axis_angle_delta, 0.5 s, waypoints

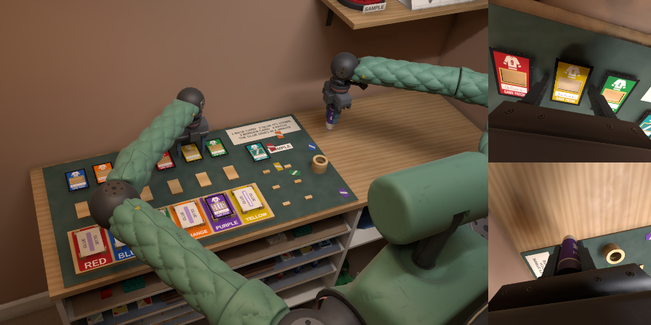R 724 -481 122, 0 0 -100, -98 22 0, 29. L 920 -29 27, 0 0 -100, -22 -98 0, 74. Base. Camera -132 600 1163, 55 -46 -69, -58 -81 7

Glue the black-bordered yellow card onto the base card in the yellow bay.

right position: 0.0 0.0 0.0; gripper: 2.1
left position: 0.1 0.1 0.0; rotation: -0.11 -0.99 -0.01 0.4; gripper: 6.0
base: 0.0 0.0 0.0
